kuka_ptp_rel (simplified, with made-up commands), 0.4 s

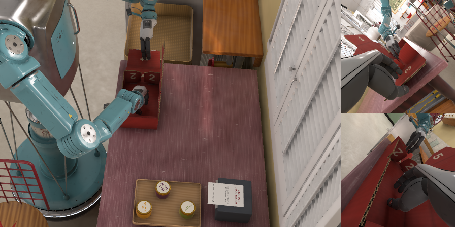R joints 51 28 -93 91 51 -27 -15, 378 -1 790, 17 8 -98, 11 99 10, 28, tips 17 25 124, 21 69 125, 4 68 125. L joints 6 34 -8 78 99 -76 -103, 362 247 810, 12 -41 -90, -7 90 -42, 31, tips 16 -23 124, 21 -70 125, 4 -69 125. Torso joints 380. Base. Camera 513 -1057 2224, -1 59 -81, 99 11 6

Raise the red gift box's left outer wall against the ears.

R: GRIP(30.7)
R: SET_thumb({thumb_x -1.5, thumb_y 0.9, thumb_z 0.0})
L: PTP_REL {A1 1.91, A2 -1.55, A3 0.47, A4 -6.07, A5 2.46, A6 -2.43, A7 -5.54}
L: GRIP(47.2)
L: SET_thumb({thumb_x -0.1, thumb_y -1.8, thumb_z 0.4})
L: SET_middle({middle_x 0.0, middle_y -2.3, middle_z 0.4})
